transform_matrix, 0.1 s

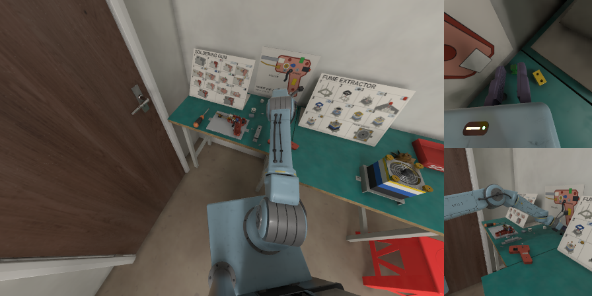R 754 -428 50, 28 -82 -50, -95 -32 0, 21. Head -9 55. Camera 11 174 688, 57 -9 -82, -15 -99 0
matrix: 0.160 -0.947 0.279 0.754 -0.472 -0.322 -0.821 -0.428 0.867 0.000 -0.498 0.050; gripper: 0.021
head: -0.149 0.960

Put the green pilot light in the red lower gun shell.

matrix: 0.160 -0.947 0.279 0.755 -0.472 -0.321 -0.821 -0.427 0.867 0.000 -0.498 0.048
